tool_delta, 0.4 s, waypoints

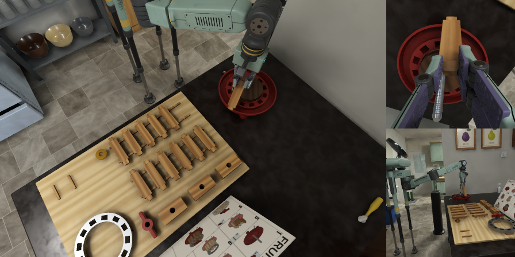R 167 580 435, 1 100 1, -88 1 47, 19. Base. Camera 1551, 0 91 41, 100 0 0

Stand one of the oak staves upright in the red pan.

R464405493513469571481 B500500500
